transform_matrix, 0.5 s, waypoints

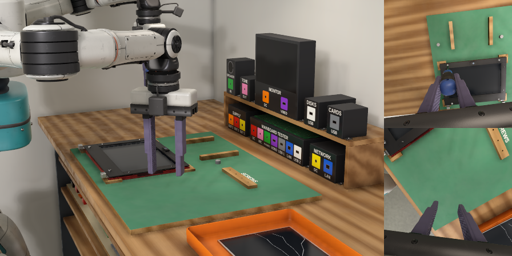R 395 -332 98, 0 0 -100, 82 -57 0, 50. L 474 132 194, 0 0 -100, 13 -99 0, 31. Base. Camera 112 -1463 489, 28 93 -25, 96 -29 -2
right matrix: 0.568 0.823 0.003 0.395 0.823 -0.568 -0.002 -0.332 0.000 0.003 -1.000 0.098; gripper: 0.050
left matrix: 0.991 0.132 -0.001 0.474 0.132 -0.991 -0.001 0.132 -0.001 0.001 -1.000 0.194; gripper: 0.031
base: 0.000 0.000 0.000

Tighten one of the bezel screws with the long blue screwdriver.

left matrix: 0.482 0.876 0.001 0.475 0.876 -0.482 -0.003 0.131 -0.002 0.002 -1.000 0.190; gripper: 0.000
